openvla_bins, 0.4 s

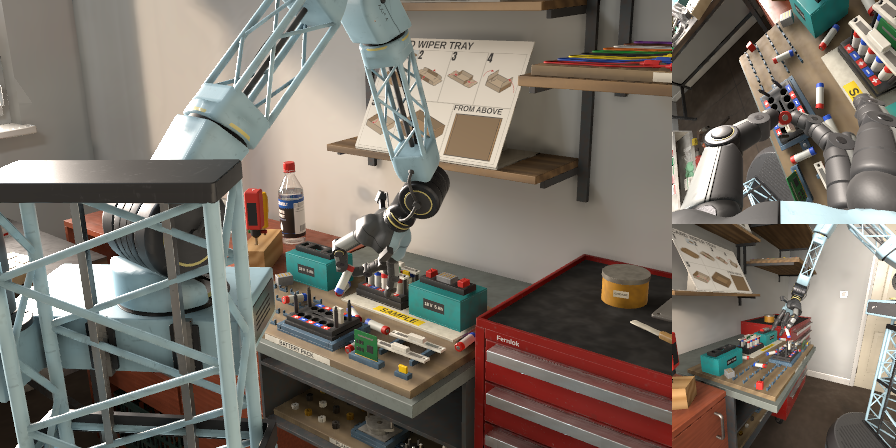R 32 91 1666, -49 55 67, 87 31 38, 12, tips 0 -18 175, 30 98 175, 0 17 178, -30 98 175. Base. Camera 1633, -4 -95 -31

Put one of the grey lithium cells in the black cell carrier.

112 145 148 167 77 57 0 128 128 128 128 128 128 128 128 128 128 128 128 128 128 128
